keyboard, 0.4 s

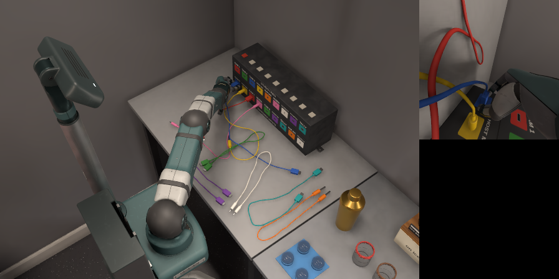R 28 1441 1452, 70 51 50, -58 2 81, 14, tips 17 26 124, 15 65 125, 6 45 63. Base. Camera 1497, -5 78 62, 100 6 0

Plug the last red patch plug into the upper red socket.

> a11 r6 s7 q1 z4 thumb -1 2 1 index 0 2 0 middle 0 1 7
